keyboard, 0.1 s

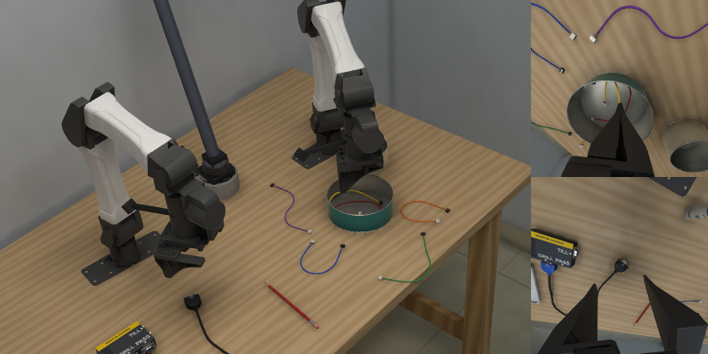R -300 1211 1309, 2 100 0, 33 0 95, 75. L 54 1273 1575, 2 100 -8, -5 8 100, 0. Camera 1336, -6 61 79, 100 10 0

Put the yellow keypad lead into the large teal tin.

L> d2 f11 w2 i1
